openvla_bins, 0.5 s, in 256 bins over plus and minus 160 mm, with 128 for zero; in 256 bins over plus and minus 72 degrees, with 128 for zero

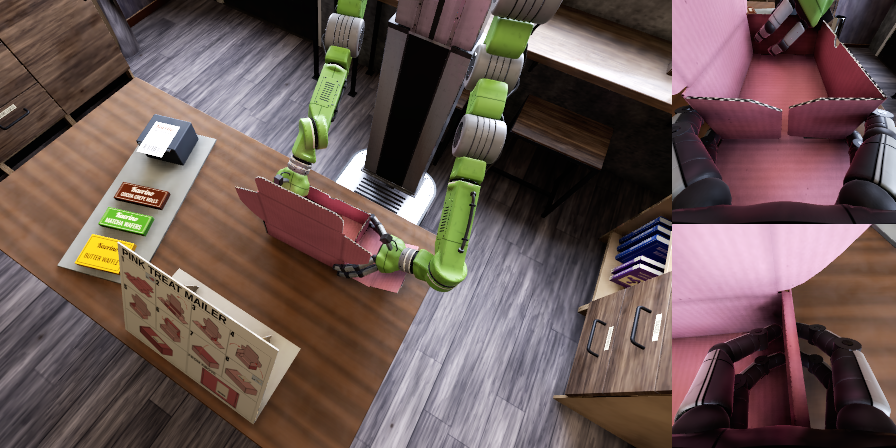R -162 -10 955, -42 86 29, -84 -49 22, 8, tips 18 -9 142, 18 15 145, -18 17 144, -18 -6 141. L 45 53 933, -81 -22 55, 49 -77 41, 126, tips 19 85 139, 18 -85 138, -18 -83 141, -18 84 140. Base. Camera 880, 3 -46 -89

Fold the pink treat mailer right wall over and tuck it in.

128 125 108 131 132 131 0 128 128 128 128 129 128 128 128 128 128 128 128 127 131 126 128 126 125 255 128 128 128 128 128 128 128 128 128 128 127 128 128 128 128
